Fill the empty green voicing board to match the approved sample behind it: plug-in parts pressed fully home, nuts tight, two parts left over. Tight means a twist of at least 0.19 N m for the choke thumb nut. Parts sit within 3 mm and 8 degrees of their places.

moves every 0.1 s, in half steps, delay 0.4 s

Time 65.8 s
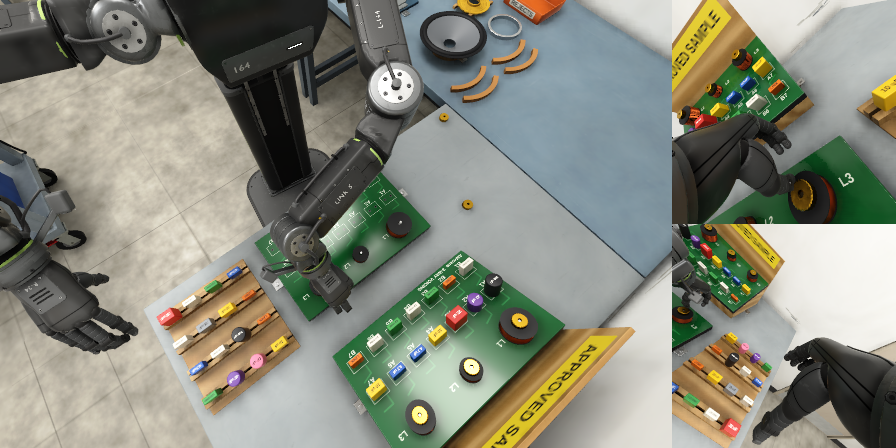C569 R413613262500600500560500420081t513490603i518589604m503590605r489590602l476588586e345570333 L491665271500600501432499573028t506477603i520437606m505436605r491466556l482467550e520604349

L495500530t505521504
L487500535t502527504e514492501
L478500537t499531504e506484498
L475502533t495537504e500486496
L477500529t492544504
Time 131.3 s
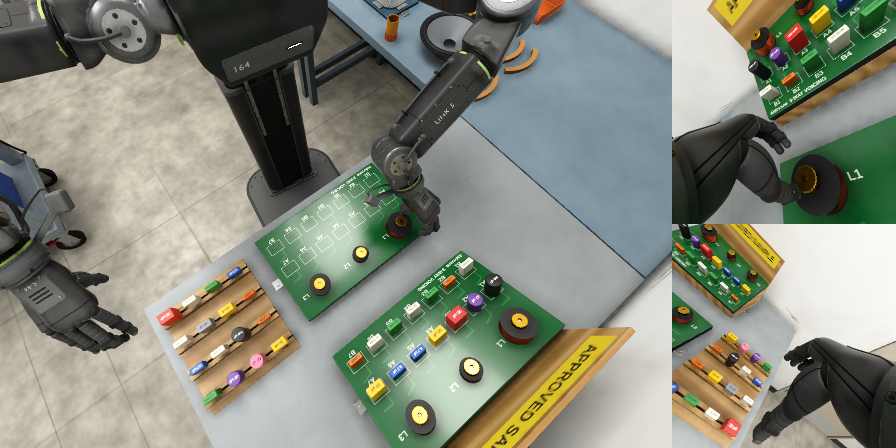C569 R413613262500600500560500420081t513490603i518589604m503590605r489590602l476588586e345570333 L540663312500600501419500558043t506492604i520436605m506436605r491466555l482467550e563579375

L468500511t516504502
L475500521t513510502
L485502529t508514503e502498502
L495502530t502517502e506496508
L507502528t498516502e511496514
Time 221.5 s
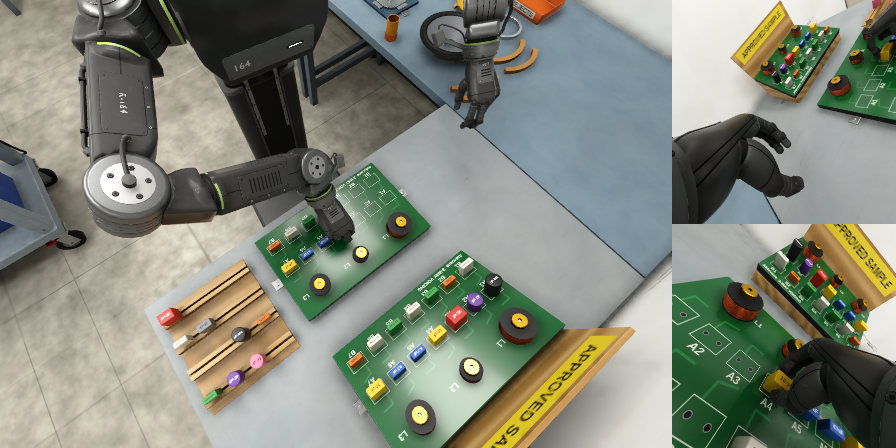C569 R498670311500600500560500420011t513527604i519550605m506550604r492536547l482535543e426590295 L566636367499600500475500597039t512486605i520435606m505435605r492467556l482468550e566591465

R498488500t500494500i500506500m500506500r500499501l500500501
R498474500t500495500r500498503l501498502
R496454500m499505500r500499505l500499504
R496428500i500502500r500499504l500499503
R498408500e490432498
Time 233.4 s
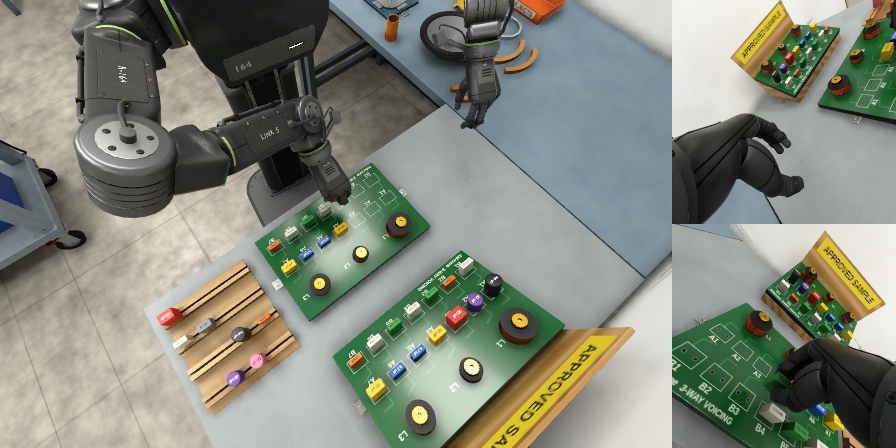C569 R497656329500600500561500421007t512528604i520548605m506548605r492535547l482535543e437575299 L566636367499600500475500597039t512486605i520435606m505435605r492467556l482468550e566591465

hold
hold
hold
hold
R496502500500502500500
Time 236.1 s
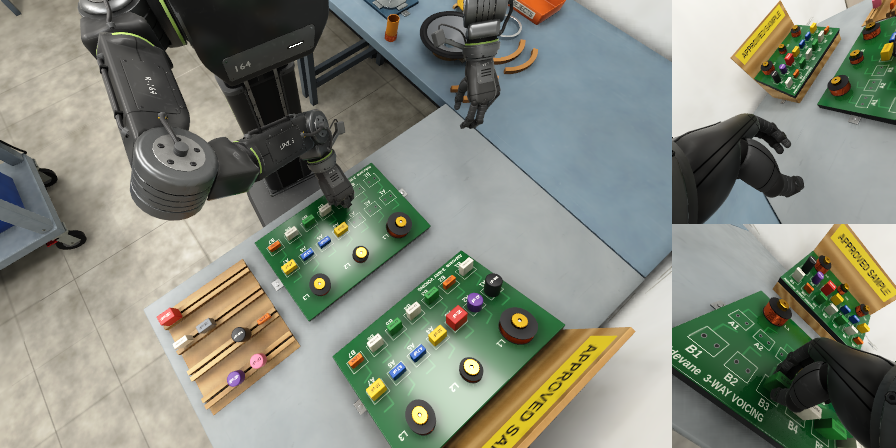C569 R498668332500600500560500420006t512529604i521548605m507548605r491536547l482535543e443585301 L565636367499600500475500597039t512486605i520435606m505435605r492467556l482468550e566591465

hold
R496508500e506502504
R496504500t503520492i497491496m500491496e504498502
R496500502t501507498i499497499m500497499e504496502
R496498502t500499500i500501500m500501500e502494500
R496496500t500499500i501501500
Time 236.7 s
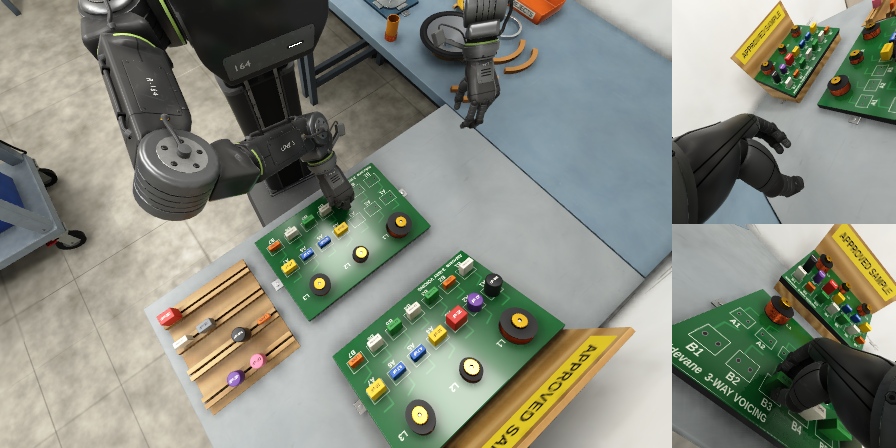C569 R498670332500600500560500420006t512529604i521547605m505547604r491536547l482535543e443586301 L566636367499600500475500597039t512486605i520435606m505435605r492467556l482468550e566591465

R496496500t500498500i501502500m500501500
R496492502t500498500i500502500m500502500
R496488502t500495500i500506500m500506500r500499501l500499501
R496474500i499507500m500508500r500500503
R494460496t501499500i499503500m500503500r500500503l500498504
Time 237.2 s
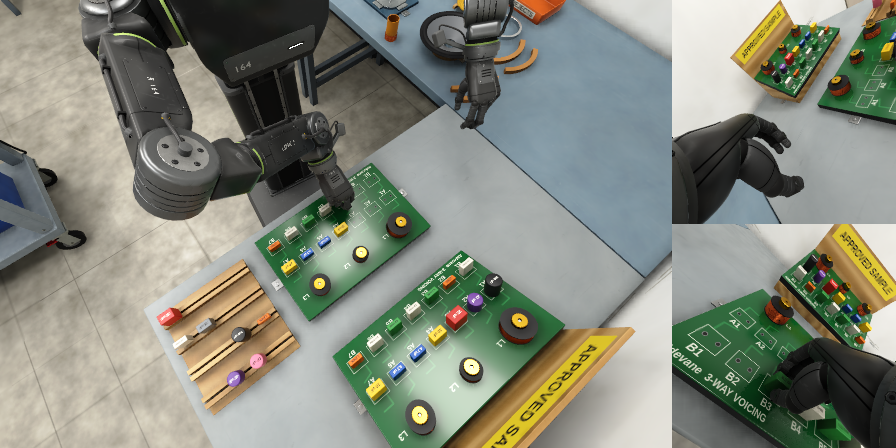C569 R498670332500600500560500420010t512527604i521549605m505549605r491536547l482535543e443585301 L566637367499600500475500597039t512486605i520435606m505435605r492467556l482468550e566591465

R475452483t501495500i499506500m500506500r500499503l500499503
R455452468t501493500i500508500m500507500r501498504l501499505e449440482
R426462447e419438475
R405476430r500499503l501499503e391448473
R393490423t500498500l500500501e371460474
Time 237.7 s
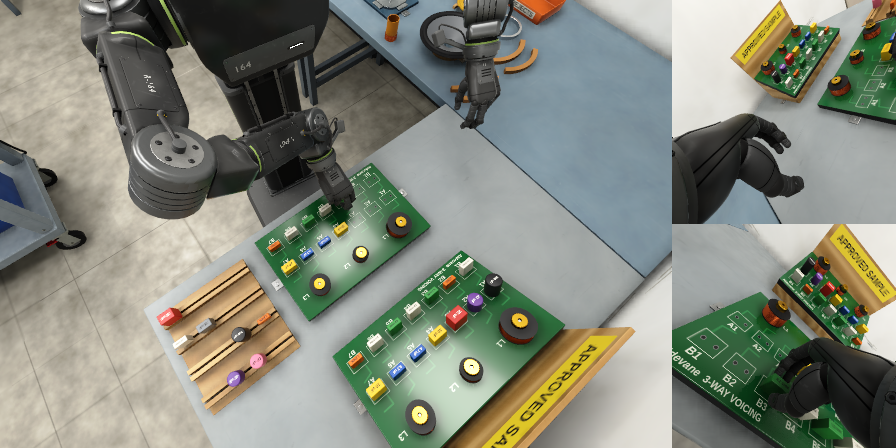C569 R498667332500600500560500420021t512522604i520555605m505556605r491535549l481534544e442582301 L566636367499600500475500597039t512486605i520435606m505435605r492467556l482468550e566591465

R386496419r500500502l500500501e347482479
R386498419e315512486
R384500419e296538503
R384502417500498500500e283548525
R382502417e288552551
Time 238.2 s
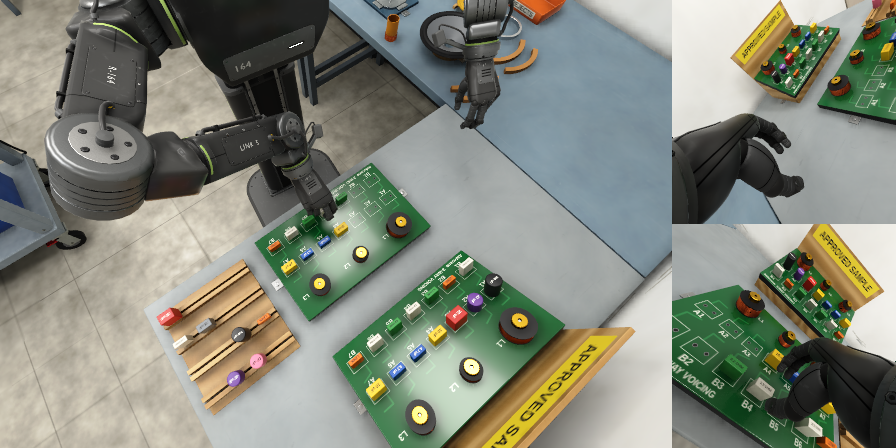C569 R484660321500600500560500420035t513516604i520564605m505563605r492533554l482533549e426573296 L566637367499600500475500597039t512486605i520435606m505435605r492467556l482468550e566591465

R382502417e299552573
R384500417e318548588
R384500415e344544601
R384500415e370536602
R382500415
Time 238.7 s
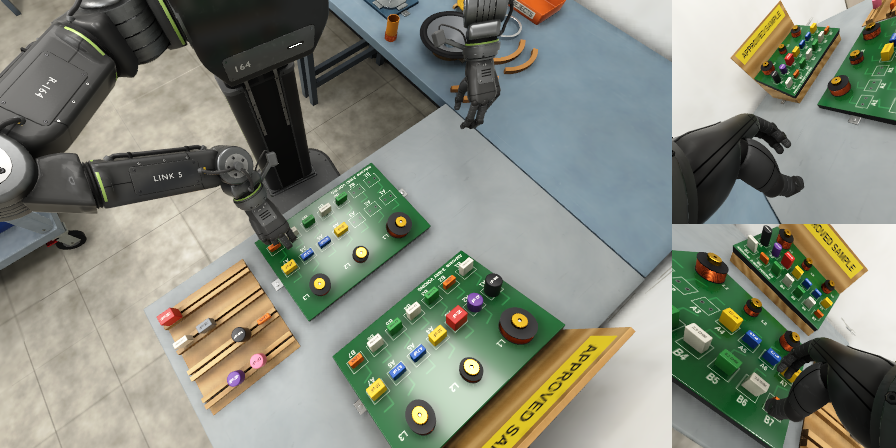C569 R464659307500600501561501420036t513515604i520564605m505563605r492534555l482533550e387578297 L566636367499600500475500597039t512486605i520435606m505435605r492467556l482468550e565591465

R382498415
R382498415
R384498415
R386498417
R388498419
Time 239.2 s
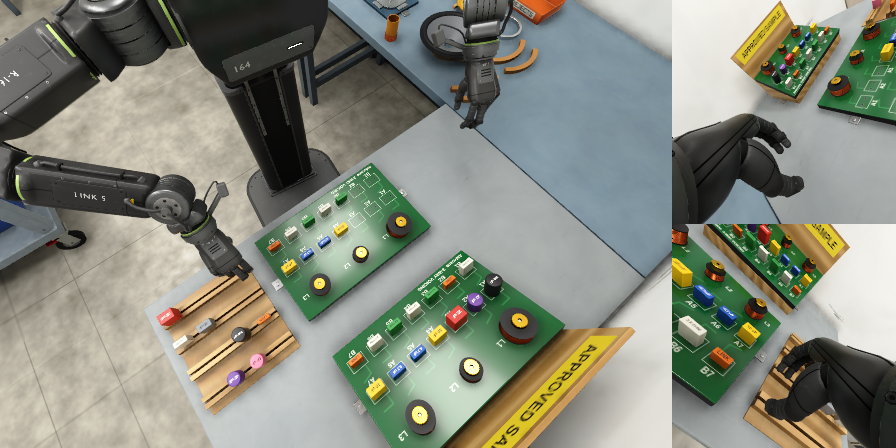C569 R442660290500600501561501421036t513515604i520564605m505563605r492534555l482533550e356586316 L565636367499600500475500597039t512486605i520435606m505435605r492467556l482468550e566591465

R399498426
R413498438498498500500
R434498451
R450498466
R469498479
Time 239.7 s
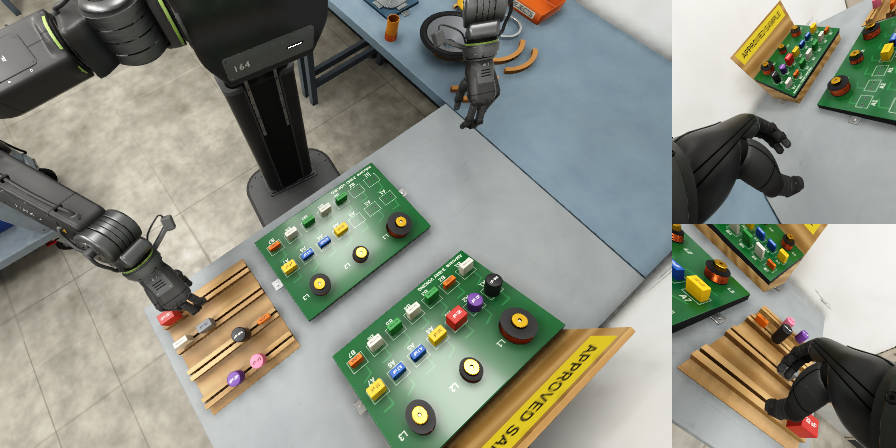C569 R417660272500600501561501421036t513515604i520564605m505563605r492534555l482533550e346587329 L565636367499600500475500597039t512486605i520435606m505435605r492467556l482468550e566591465

hold
hold
hold
hold
R500514502
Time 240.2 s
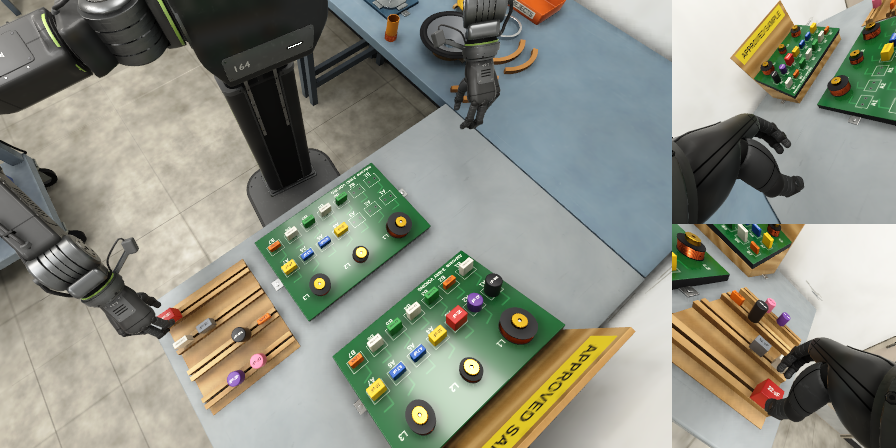C569 R404660262500600500562500421036t513515604i520564605m505563605r492534555l482533550e344587332 L565636367499600500475500597039t512486605i520435606m505435605r492467556l482468550e566591465

R500528502
R500542502
R500546502t500503500i500497500m500498500
R500540504t500505500i500495500m500496500
R500528504m500496500
R500514502t500504500i500495500m500496500
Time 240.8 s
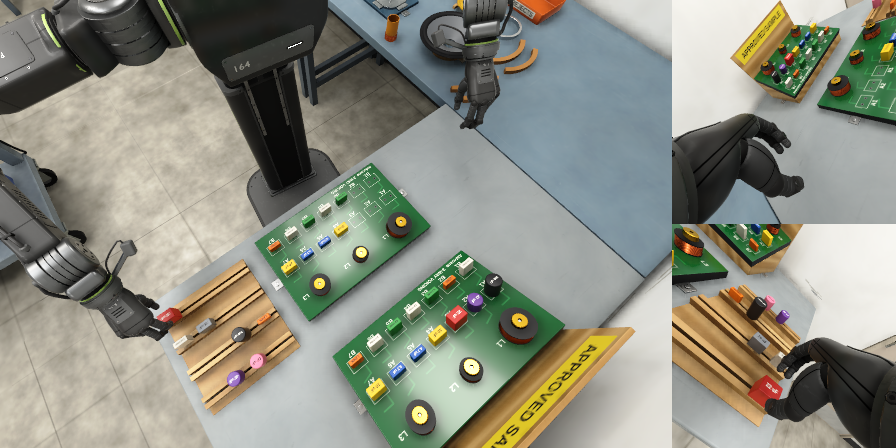C569 R403661261500600500562500421036t513515604i520564605m505563605r492534555l482533550e344587331 L565636367499600500475500597039t512486605i520435606m505435605r492467556l482468550e566591465

Rt500504500i500495500m500496500
R498502502i500495500m500496500
Rt500504500i500495500m500496500
Rt500499500i499500500m500496500
Rt499500500i499499500m500500501
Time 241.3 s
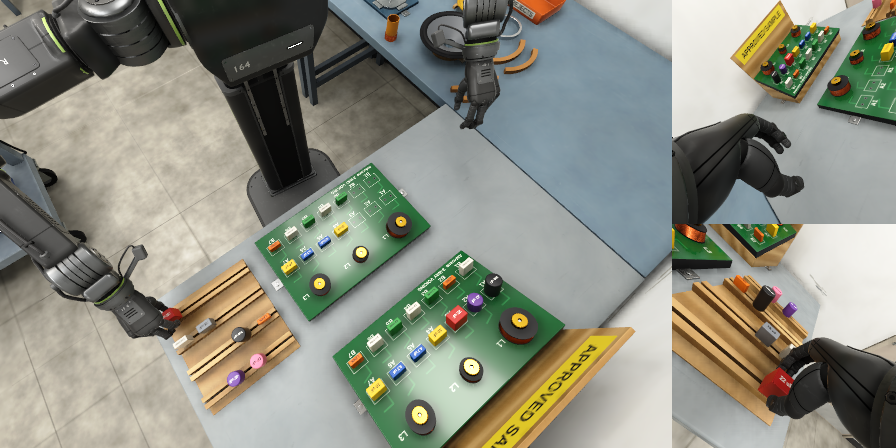C569 R403668261500600500562500421027t513520604i520559605m505560605r492534555l482533550e346588328 L565636367500600500475500597039t512486605i520435606m505435605r492467556l482468550e566591465

Rt500507498i499495499m500497499r500500499
R500498502t501515496i499492498m500494497r500500498l500500498
R500486502t502520494i499489497m500491496r500500497l501500498
R500470502
R504446504i499489497m499491497r500500498l501500498
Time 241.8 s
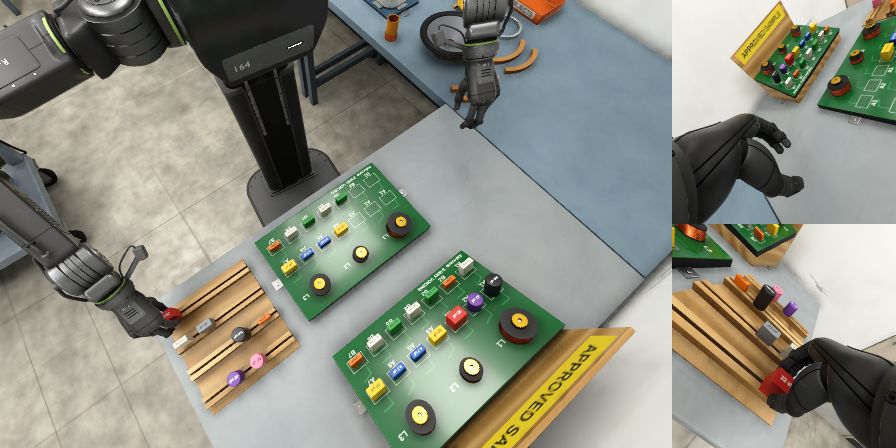C569 R403669261500600500562500421021t513521605i520556606m505555605r492534555l482533550e346588328 L565636367499600500475500597039t512486605i520435606m505435605r492467556l482468550e566591465

R512428509r500500498
R539424524r500500498l500500498
R572432543t502519494r500500498l500500498
R603454558
R619474567r499500498l500500498
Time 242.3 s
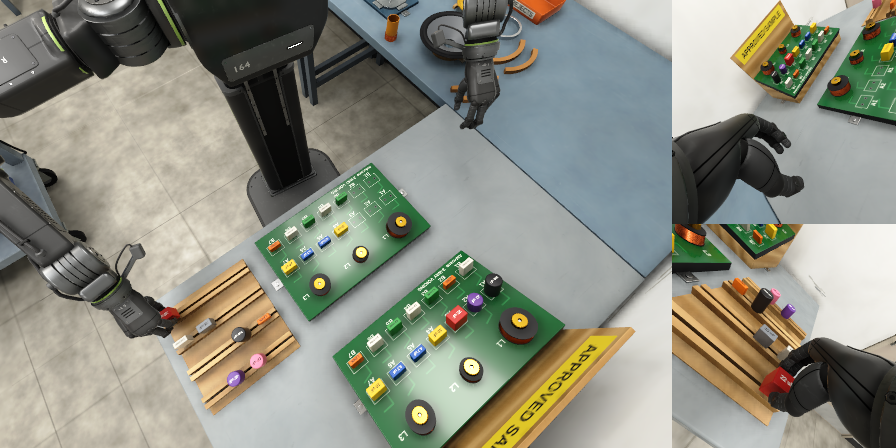C569 R403667261500600500562500421018t513524604i520554606m506555605r492534553l483533548e345587329 L565636367499600500475500597039t512486605i520435606m505435605r492467556l482468550e566591465

R627490573500502500500
R631496574
R631498576m500492497r500501499l500501499e567496419
R631498576
R631498576
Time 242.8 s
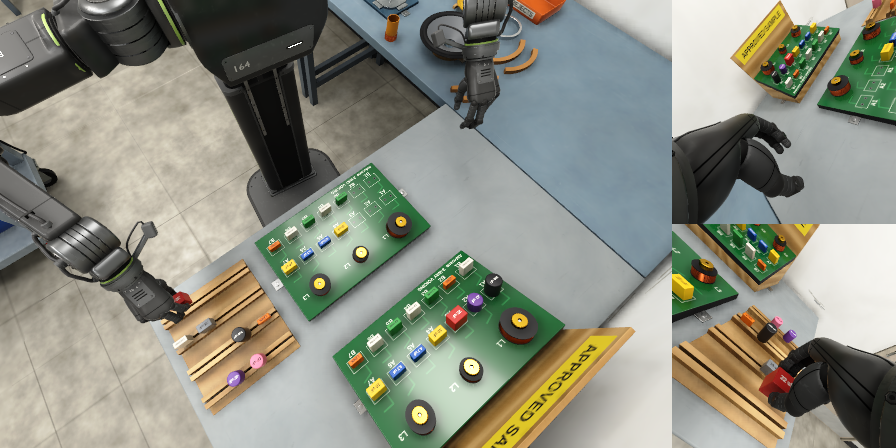C569 R417654269500600500562500421018t512523604i520554606m505554605r492533550l482533545e345586329 L565636367499600500475500597039t512486605i520435606m505435605r492467556l482468550e566591465

R631498578
R631498578r500501499l500501499e624504413
R631498578e639508420
R631498576e651502427 Le500504500
R629498577e658502439
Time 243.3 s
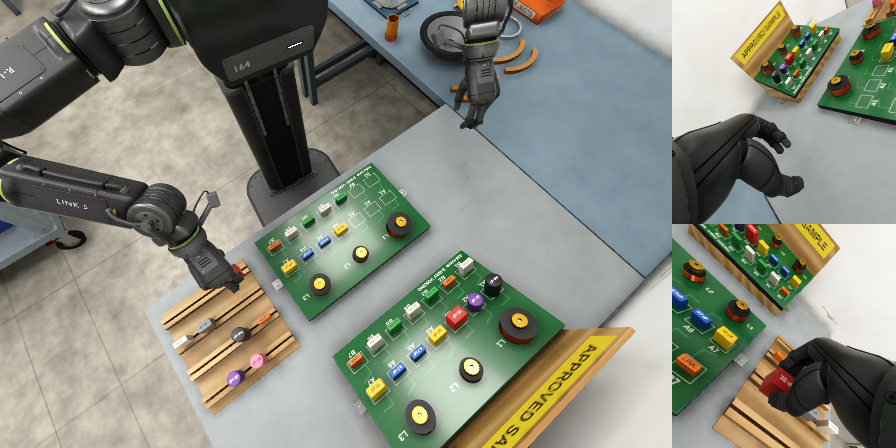C569 R441654282499600500561500421018t512524604i520554606m505554605r492534548l482534544e358586314 L565636367500600500475500597039t512486605i520435606m505435605r492467556l482468550e566591465

R629498577e664504453
R629498577t503519494i498489496r500501499e679488468
R631498578e687468482
R629500577e692446502
R623506573e687438522
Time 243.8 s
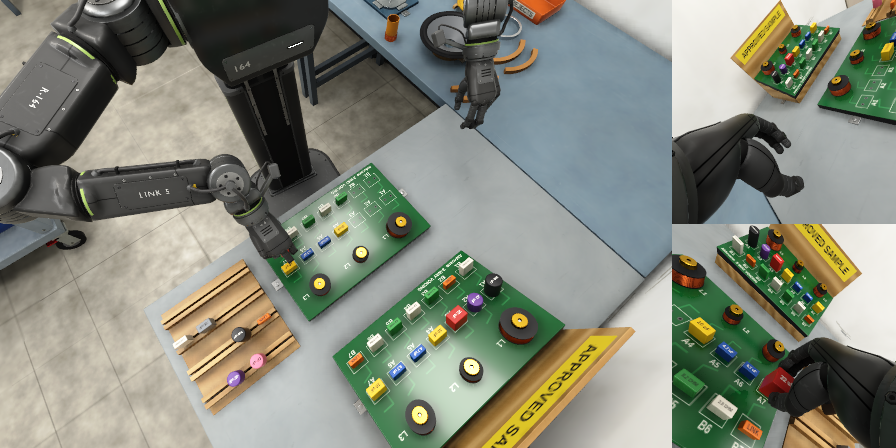C569 R470654298499600500561501421018t512524604i520554606m505554605r492535547l482535543e385587298 L566636367500600500475500597039t512486605i520435606m505435605r492467556l482468550e566591465

R611516567e668454535
R582534551e624486533
R551548532e579522525
R523550517e539542512
R508540508e518540505
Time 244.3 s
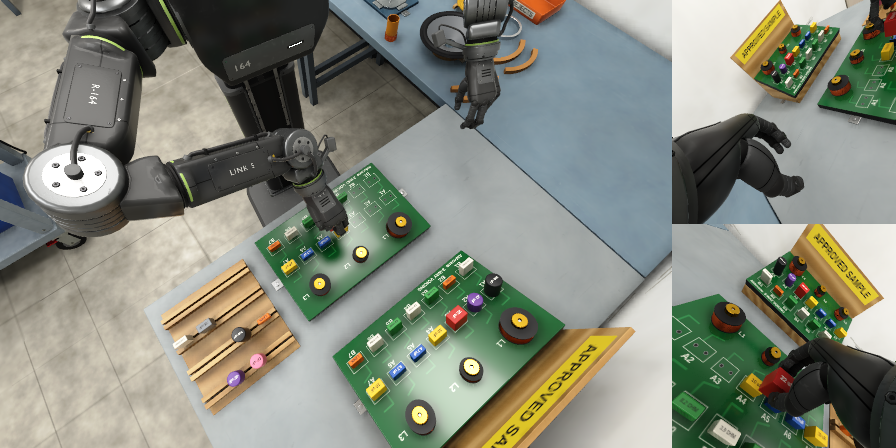C569 R493654311500600500561501421018t513523604i520554605m505554605r492536547l482535543e422581294 L566636367499600500475500597039t512486605i520435606m505435605r492467556l482468550e566591465

Re504528502
R498510502
hold
hold
R498500500
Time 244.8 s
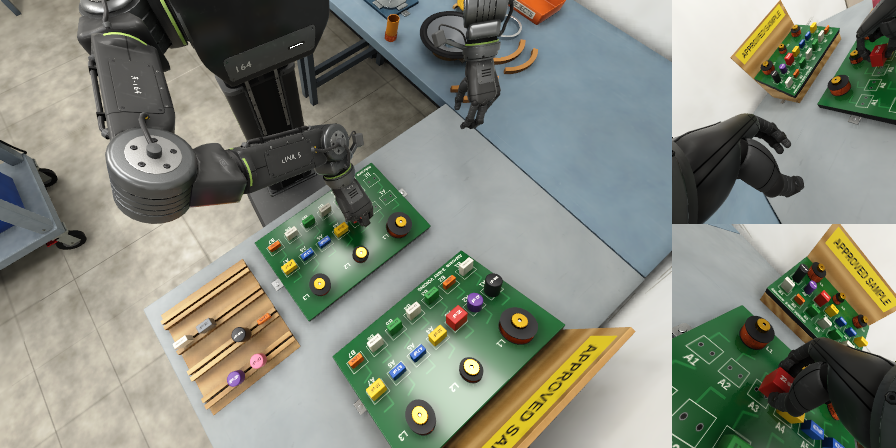C569 R507662319499600500561501421018t513523604i520554605m505554605r492536546l482535543e438583299 L566637367499600500475500597039t512486605i520435606m505435605r492467556l482468550e566591465

hold
R498500500500502500500
R498502502
R498504502
R498506500
R498508500
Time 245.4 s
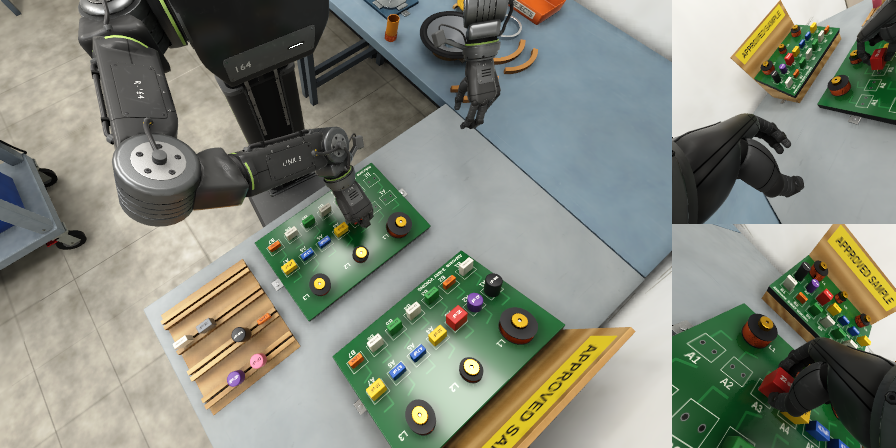C569 R508664319500600500561500421018t513523604i520554605m505554605r492536546l482535543e438585299 L566636367499600500475500597039t512486605i520435606m505435605r492467556l482468550e566591465

R496510500
R496512500
R498512500
R498514500
hold
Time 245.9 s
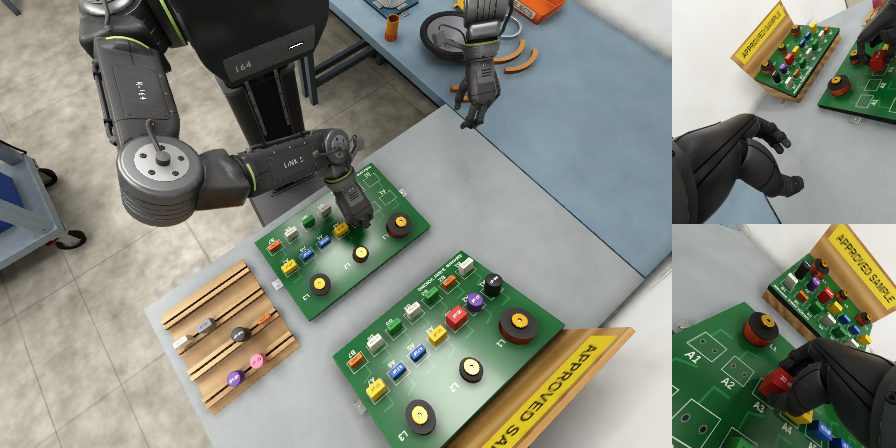C569 R508665319500600500560500420018t513523604i520554605m505554605r492536546l482535543e438586299 L566636367499600500475500597039t512486605i520435606m505435605r492467556l482468550e566591465

hold
hold
R496506500
hold
hold
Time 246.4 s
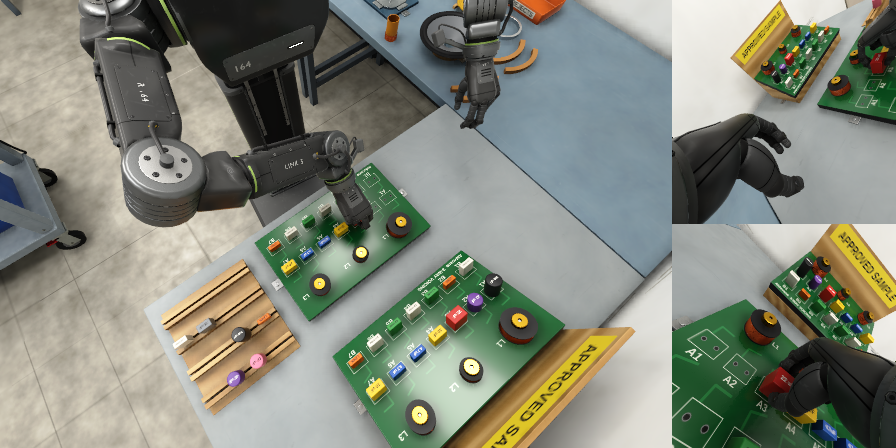C569 R508667319500600500560500420018t513523604i520553605m505554605r492536546l482535543e439587299 L566636367499600500475500597039t512486605i520435606m505435605r492467556l482468550e566591465

R498508500t503525490i498487495m500491496
R498512500t504526490i498486495m499490496
R498516500
R496520500t504526490m499490496
R496522500
R496526500
hold
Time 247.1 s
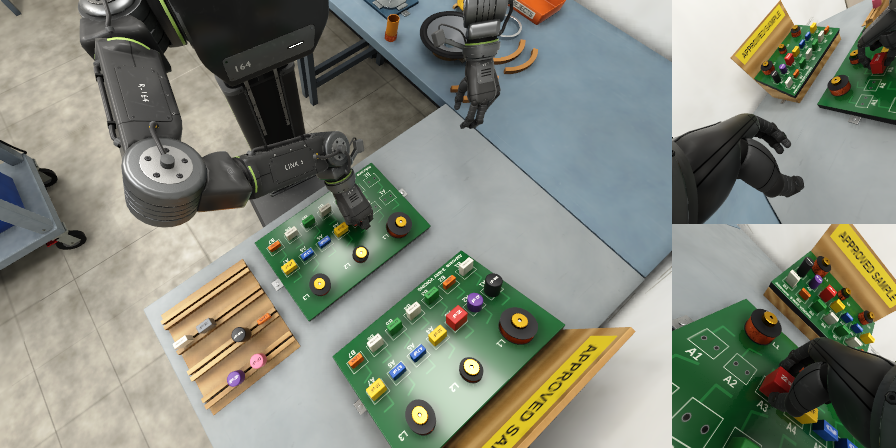C569 R508667319500600500560500420017t512524604i520553605m505554605r492536546l482535543e439588299 L565636367499600500475500597039t512486605i520435606m505435605r492467556l482468550e566591465

Rt503526490i498487496m500489496
hold
hold
hold
R496510500
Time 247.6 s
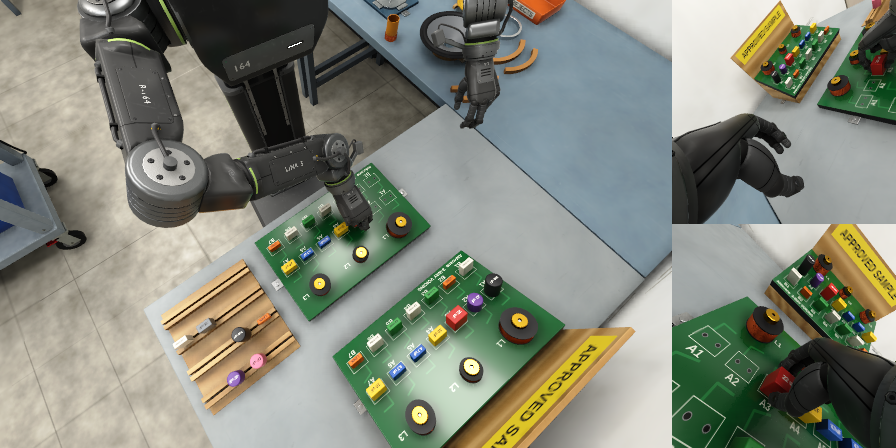C569 R508669319500600500560500420017t512524604i520553605m505553604r492536546l482535543e439589299 L565636367499600500475500597039t512486605i520435606m505435605r492467556l482468550e566591465

R496504500t502520493i499490497m499492497
R496502500t501507498i500496499m500497499
R498498500t500499500i500501500m500501500
Rt500499500
R496496502t500499500i500502500m500502500
R496494502t500499500i500502500m500502500
R496488500t500495500i500507500m500506500r500499501l500500501
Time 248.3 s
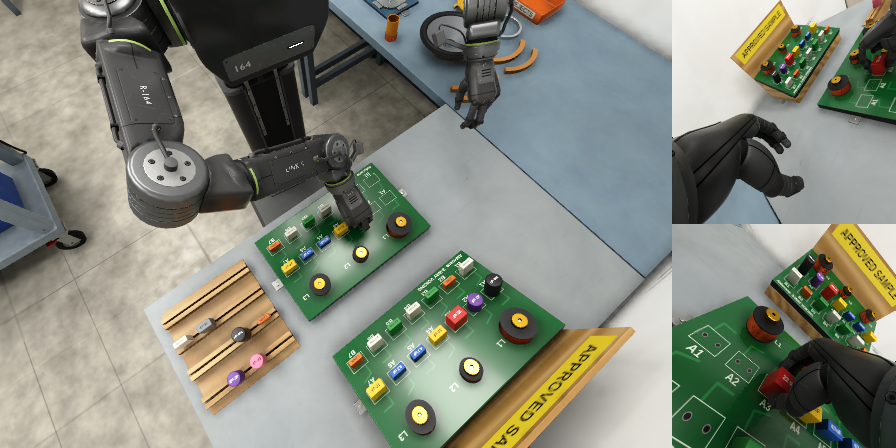C569 R508669319500600500560500420019t512523604i520554605m506554604r492536546l482535543e439589299 L566637367499600500475500597039t512486605i520435606m505435605r492467556l482468550e566591465

R498474500t500494500i500507500m500507500r500499503e502478500
R494460496t501501500i499500500m500500501r500499506l500499503
R481450481i500497500r500499505l501498505
R462450462
R441462436r500500502l500500503
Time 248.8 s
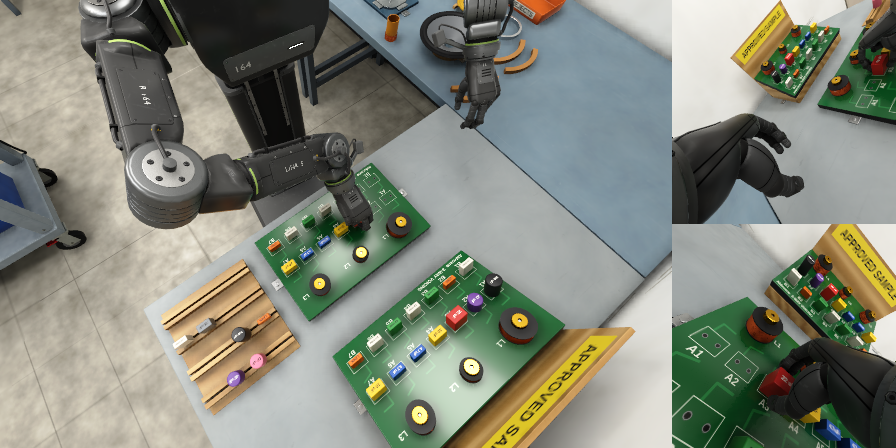C569 R508668319500600500560500420027t512519604i520559605m506559605r492535547l482535543e438589299 L566636367499600500475500597039t512486605i520435606m505435605r492467556l482468550e566591465

R424476417t500501500r500500502l500500501e401464476
R412488406l500500501
R408494400r500500502l500500501
R406498400l500500501e384480493
R406500398l500500501e376496499
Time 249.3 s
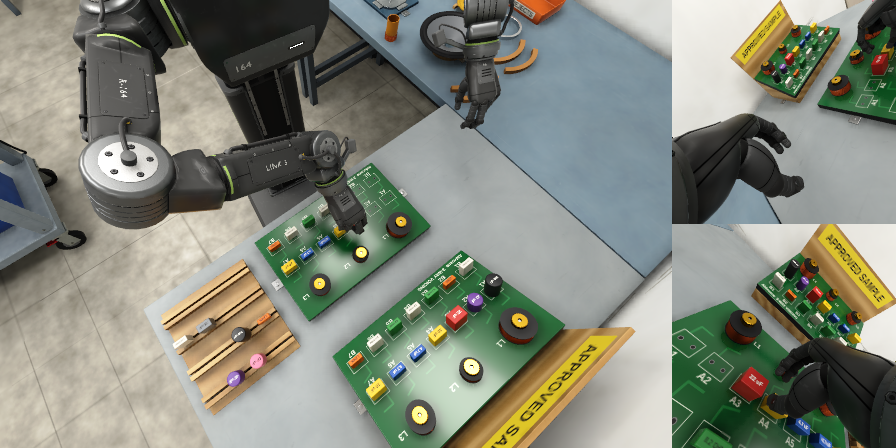C569 R502660312500600500560500420024t513521604i520557605m506557606r492534553l482533548e431582297 L566636367499600500475500597039t512486605i520435606m505435605r492467556l482468550e566592465

R406498398e378508507
R406498398e374516513
R404500398e385518519
R406500398e397514524 Le502496496
R406500398e409518526
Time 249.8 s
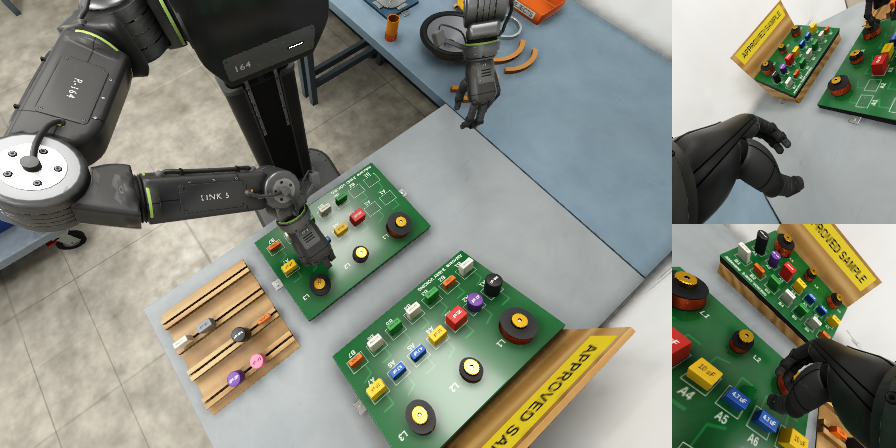C569 R484659293500600500560500420024t513521604i520557605m506557606r492534555l482533550e408577294 L566636367499600500475500597039t512486605i520435606m505435605r492467556l482468550e565591465

R408502402e421516525 Le502506498
R416506412
R431514427
R452522452500498500500
R473528473
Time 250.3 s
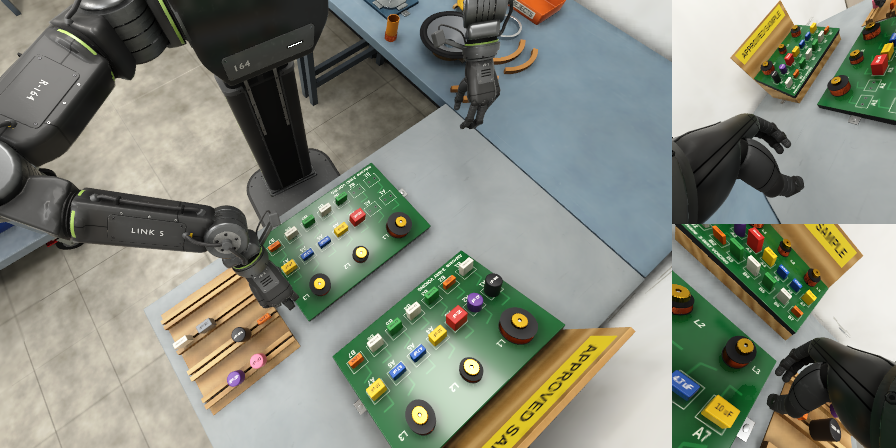C569 R466659272500600501560501420024t513521604i520557605m506557606r492534555l482533550e386581298 L565636367499600500475500597039t512486605i520435606m505435605r492467556l482468550e565591465

R487524489
R496514496498500500500
hold
hold
hold
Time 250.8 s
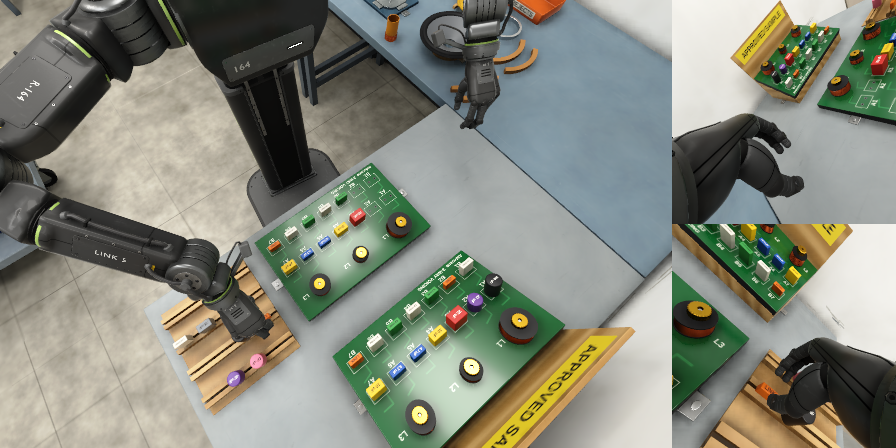C569 R455662261500600501561501421024t513521604i520557605m506557606r492534555l482533550e378583301 L565636367499600500475500597039t512486605i520435606m505435605r492467556l482468550e565591465

R498498502
R498500502
R498508502
R500520502
R500528502
R500532502t500502500i500497500m500496500
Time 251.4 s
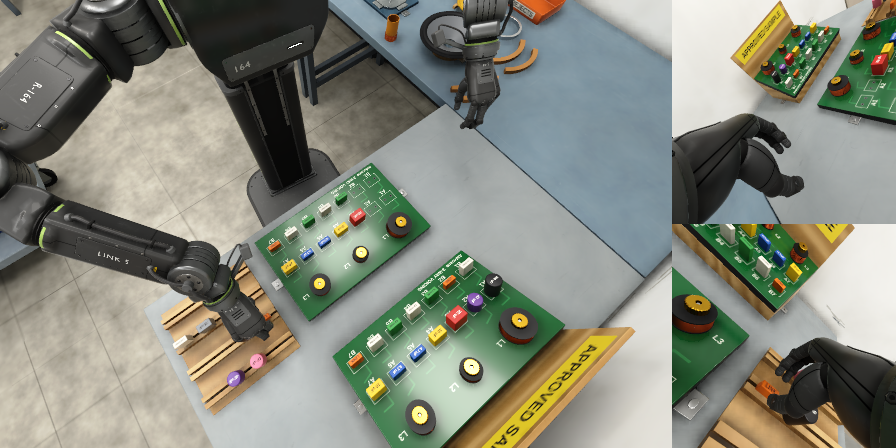C569 R455664260500600500561500421024t513521604i520557605m506557606r492534555l482533550e378584301 L565636367499600500475500597039t512486605i520435606m505435605r492467556l482468550e565591465

R500526502t500505500i500495500m500494500
R500518502i500494500
R498510502t500504500i500494500m500494500
Rt500504500i500494500m500494500
Rt500504500i500494500m500494500
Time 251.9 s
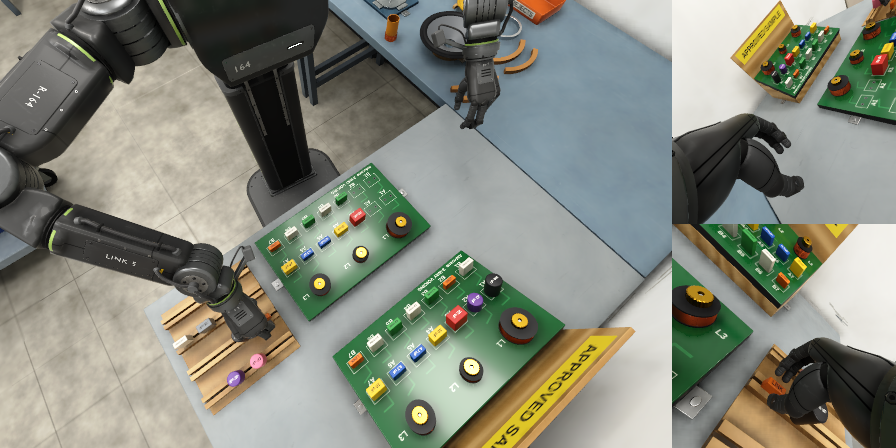C569 R455668260500600500561500421021t513522604i520556606m506556606r492534555l482533550e379586300 L565636367499600500475500597039t512486605i520435606m505435605r492467556l482468550e565591465

Rt500504500i500494499m500494499
Rt500501500i500496500m499498499
Rt500506498i499497499m499496498
Rt501511496i498495498m499494497r500500498l501500498
R498498502t501515495i498493497m500493496
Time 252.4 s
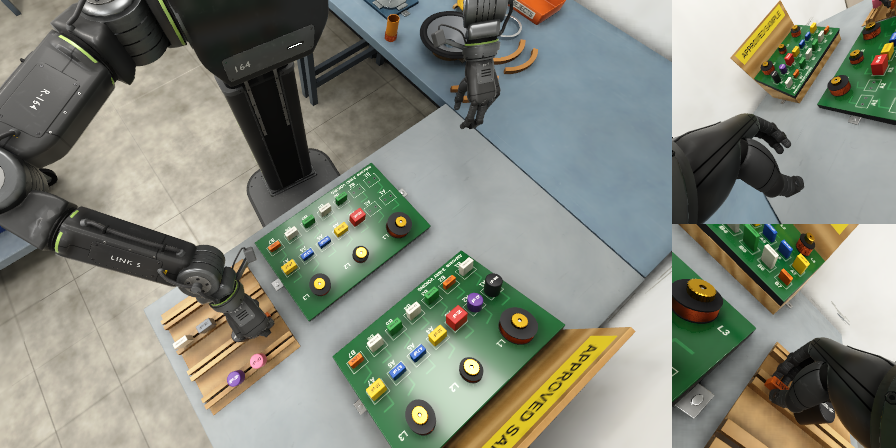C569 R455670261500600500561500421008t513527605i520548606m506548606r492534555l482533550e380587300 L565636367499600500475500597039t512486605i520435606m505435605r492467556l482468550e565591465

R498486502t501513495r500500497
R498470502l500500498
R500446504m499493497r500500498e490470502
R507430514t501512496r500500498l500500498e490462504 Le502496498
R526426541e496464502
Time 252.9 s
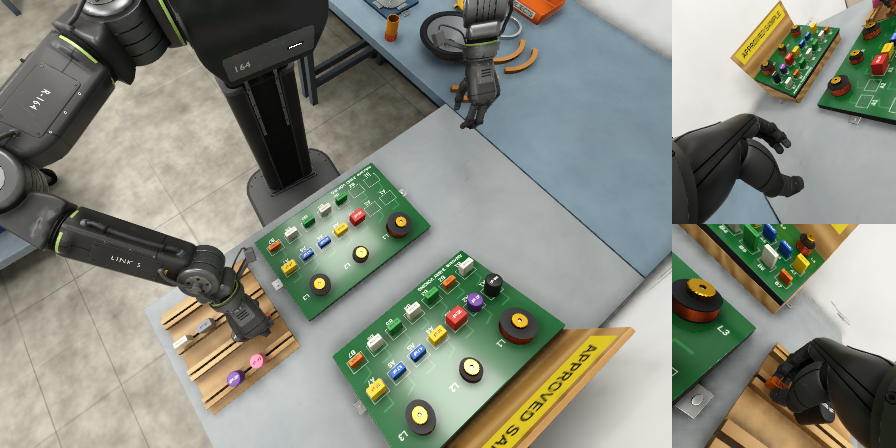C569 R455670261500600500561500421006t513529604i520547606m505547606r492534554l482533548e380587300 L565636367499600500475500597039t512486605i520435606m505435605r492467556l482468550e565591465

R545436572r500500498l500501498e512474495
R564454599e530486489 Le500506500
R575474615r500500498l500501498e549494480
R579490623
R582496627
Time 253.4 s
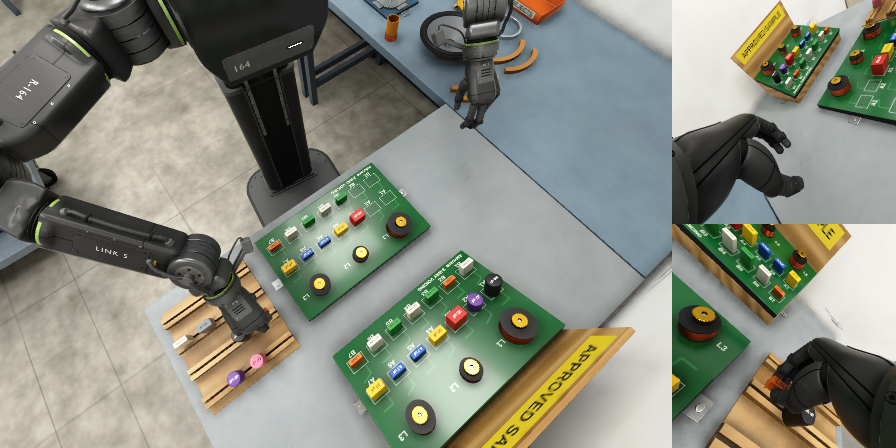C569 R456661262500600500561500421006t513529604i520547606m506547606r492534551l482533546e378582301 L565636367499600500475500597039t512486605i520435606m505435605r492467556l482468550e565591465

R582498629r499501499l500501499
R582498629e609514477
R582498629e621514479
R582500629e636512488
R582498629r500501499e648496498
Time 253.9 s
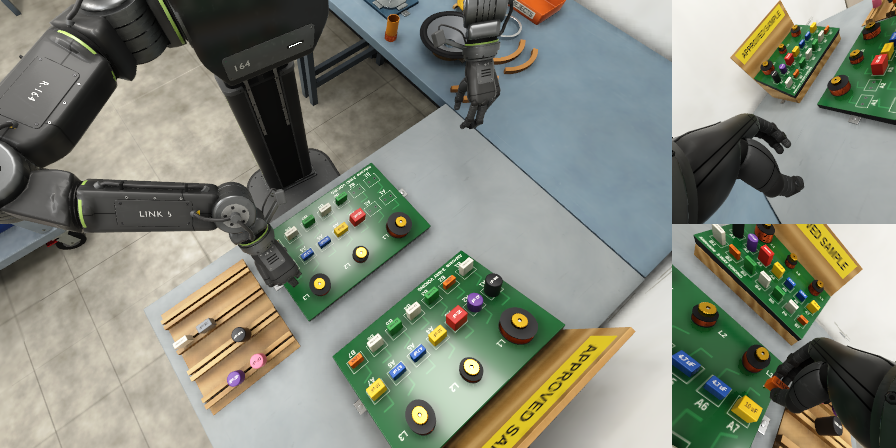C569 R472655286499600500561500421006t513529604i520547606m506547606r492534549l482534544e386581297 L565636367499600500475500597039t512486605i520435606m505435605r492467556l482468550e565591465

R582498629e669470513
R582498627e679450530
R580500627e684440552
R575506621e675444569
R567518611e658460579
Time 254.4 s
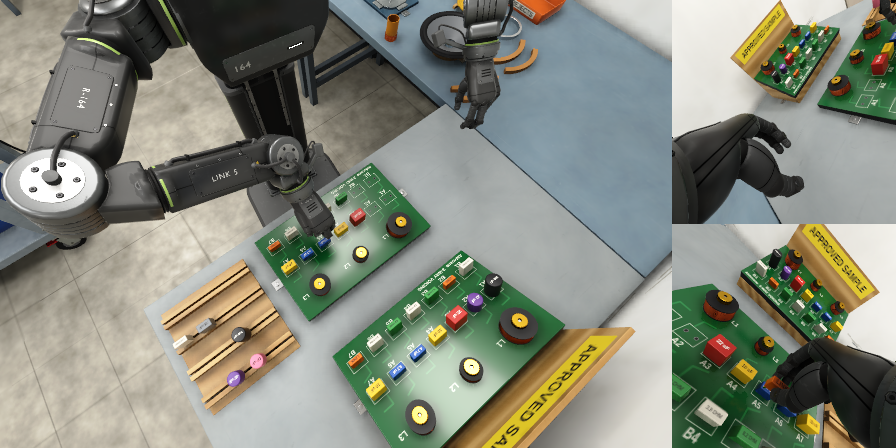C569 R487655308500600500561500421006t513529604i520547606m506547606r491535548l482535543e410584294 L566636367500600500475500597039t512486605i520435606m505435605r492467556l482468550e565592465

R550536582e615494563 Le502492500
R530550555e572534541
R513550527
R503540512
R500524504500502498500
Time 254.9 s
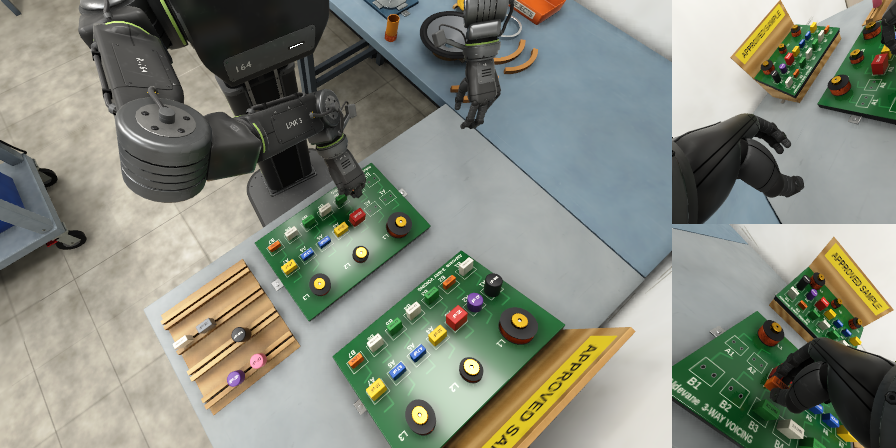C569 R505657334499600500561500421006t513529604i520547606m506547606r491536547l482535543e445574303 L566637367499600500475500597039t512486605i520435606m505435605r492467556l482468550e565592465

hold
hold
hold
hold
hold
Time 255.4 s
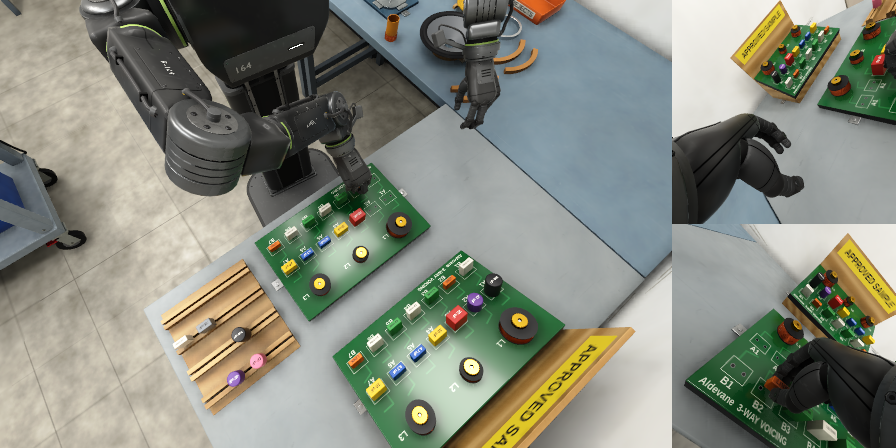C569 R508665339500600500561500421006t513529604i520547606m506547606r491536547l482535543e455580308 L566636367499600500475500597039t512486605i520435606m505435605r492467556l482468550e566592465

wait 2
R496502498
R496504498
R496508498e498512498
R496508500e494522494
R498510500
R498512500
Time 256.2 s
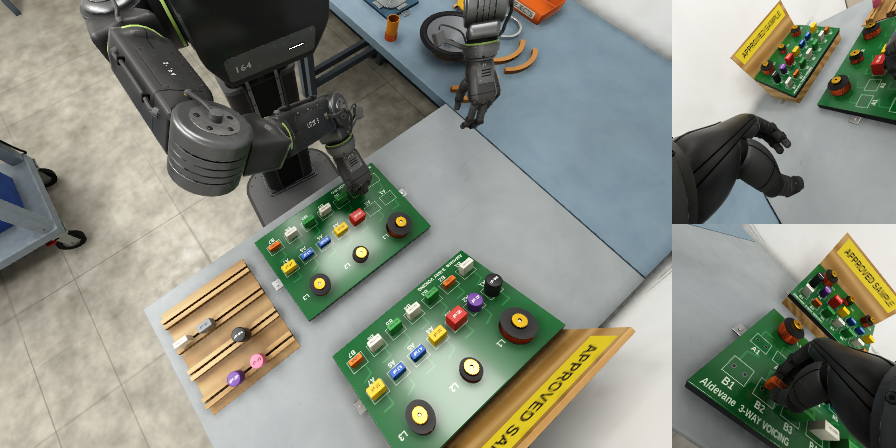C569 R508665339500600500560500420006t513529604i520547606m506547606r491536547l482535543e455580308 L566636367499600500475500597039t512486605i520435606m505435605r492467556l482468550e566592465

R498514500
R496514500
hold
hold
hold
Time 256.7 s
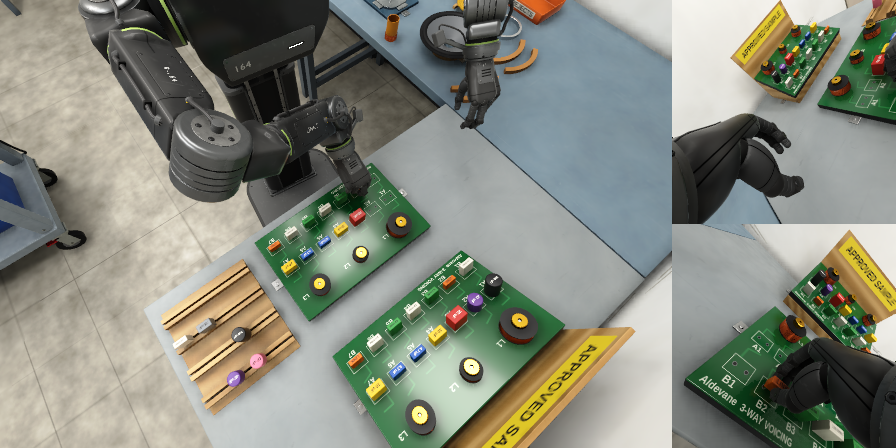C569 R508668339500600500560500420006t513529604i520547606m506547606r491536547l482535543e454584307 L566636367499600500475500597039t512486605i520435606m505435605r492467556l482468550e566591465

hold
R498502500t501515495i498491496m499492496
R498506500t502522491i497487494m499488494
R498510500t503524490m499487493
R496512500t503525489i497487494m498487493
R496516500
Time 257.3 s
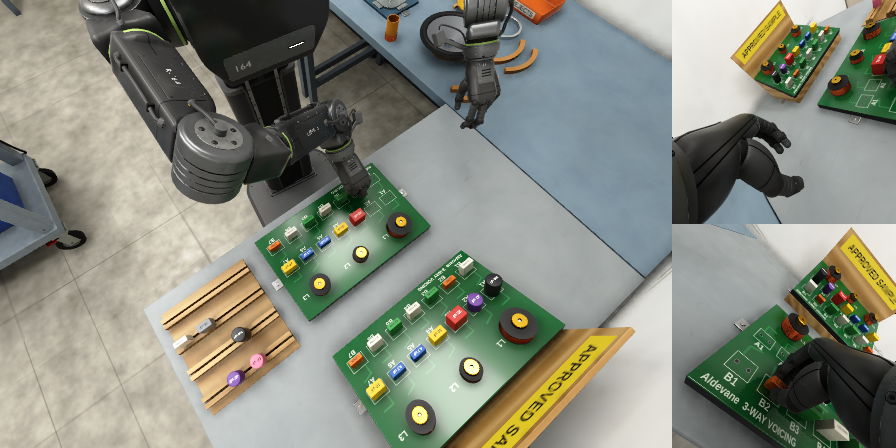C569 R508669339500600500560500420006t513529604i520547606m506547606r491536547l482535543e454585307 L566636367499600500475500597039t512486605i520435606m505435605r492467556l482468550e566591465

R496520502e498524500
Re496524498
R496518500
hold
hold
